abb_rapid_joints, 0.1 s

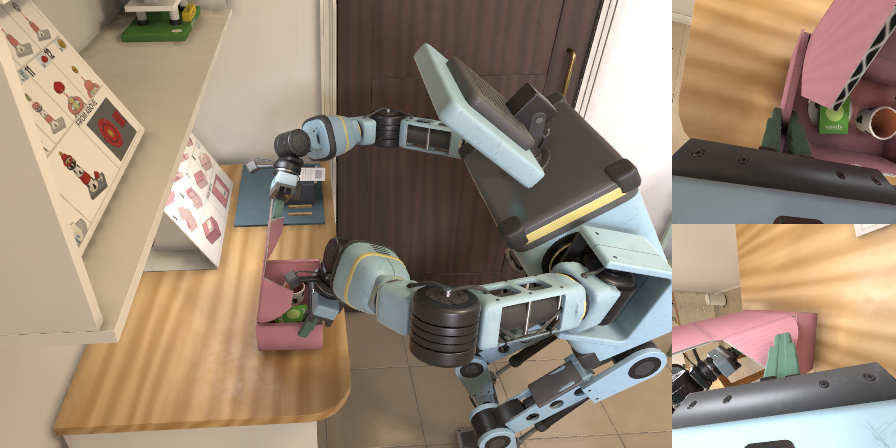R joints 116 42 -75 81 111 -60 24, 655 -148 148, 23 70 -68, 22 -72 -66, 0. L joints 138 27 -112 103 -107 66 -99, 589 110 62, 42 0 -91, -1 -100 0, 9. Torso joints 302. Base. Camera 572 924 915, -5 -81 -58, -100 6 0
T_ROB_R: MoveAbsJ [116.0,42.2,-75.4,80.8,111.3,-59.6,24.3], vmax, fine, tool0;
T_ROB_R: g_MoveTo 0.0;
T_ROB_L: MoveAbsJ [137.8,27.4,-112.1,103.2,-106.5,66.4,-99.3], vmax, fine, tool0;
T_ROB_L: g_MoveTo 9.1;
Set_torso [302.3];
Set_base [0.0,0.0,0.0];

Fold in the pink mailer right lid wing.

T_ROB_R: MoveAbsJ [117.1,42.8,-77.7,89.2,103.8,-55.1,32.4], vmax, fine, tool0;
T_ROB_R: g_MoveTo 0.1;
T_ROB_L: MoveAbsJ [137.6,27.3,-112.2,103.0,-106.6,66.5,-98.8], vmax, fine, tool0;
T_ROB_L: g_MoveTo 6.1;
Set_torso [303.5];
Set_base [0.1,0.0,0.0];
